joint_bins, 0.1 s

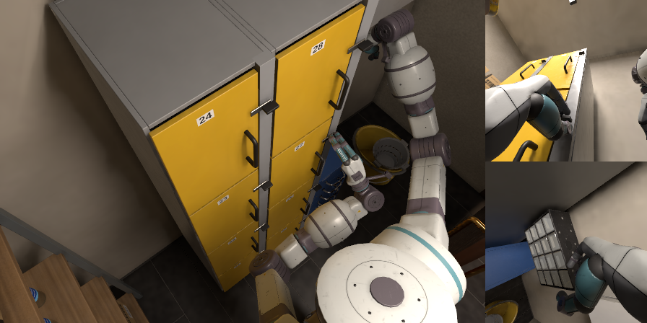R joints 58 56 -1 87 52 -101 -42, 667 -675 342, 5 -42 -90, 86 48 -17, 40, tips 22 17 145, 22 99 147, 9 54 92. L joints 48 -15 -86 90 -98 -93 105, 467 -381 301, 97 -17 18, 8 -49 -87, 19, tips 18 -37 153, 27 -72 154, 6 -81 156. Torso joints 552. Camera 87 263 1442, 39 -26 -88, -60 -80 -4

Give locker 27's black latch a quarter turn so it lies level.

128 128 128 128 128 128 128 85 128 128 128 128 128 128 128 128 128 128 128 128 128 128 128 128 81 129 130 128 129 126 128 128 126 128 128
